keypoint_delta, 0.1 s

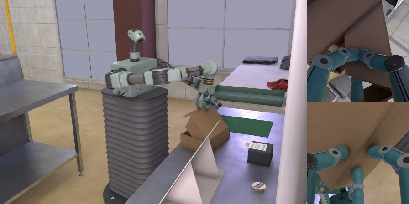R 270 631 1769, -14 98 11, -77 -18 62, 35, tips 0 -25 147, 22 13 147, -22 13 147. L 334 713 1846, 1 51 -86, 88 -41 -23, 6, tips 0 8 147, 7 -2 145, -14 -10 149. Base. Camera 846, -1 32 95, 100 3 0

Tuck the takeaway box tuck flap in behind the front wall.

R500502500497499502504501496t500500500i500498500m501499500 L500499500495503500505498498t500499499i499499499m506505497 B500500500
